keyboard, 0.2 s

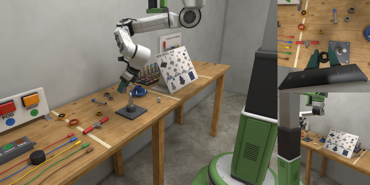R -107 381 939, -49 84 24, 44 0 90, 31. Base. Camera 567, -2 40 92, 100 5 0

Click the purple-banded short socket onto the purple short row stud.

> a1 r1 w49 e5 x31
